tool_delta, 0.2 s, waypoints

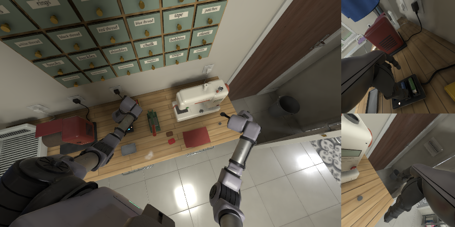R 417 744 244, 19 98 -2, 76 -13 64, 96, tips 15 -12 123, 26 105 124, 5 106 125, -16 106 122, -40 102 103. L -365 881 307, -1 100 0, 93 1 37, 39, tips 15 -9 124, 24 -83 126, 5 -44 74, -11 -40 66, -27 -38 59. Base. Camera 988, 0 93 36, 100 0 0

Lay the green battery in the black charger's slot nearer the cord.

R500499500 L482476471500499513499t500500500i500500500m500500499r500500500l500500500 B500500500
